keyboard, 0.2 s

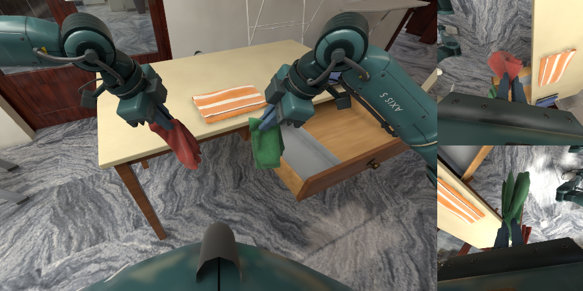R 106 284 348, -31 91 27, -1 28 -96, 7. L -117 285 352, 32 91 27, 1 -29 96, 8. Base. Head 0 46. Camera 637, 0 72 70, 100 0 0

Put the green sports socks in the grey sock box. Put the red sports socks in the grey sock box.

B 7 -30 1.3
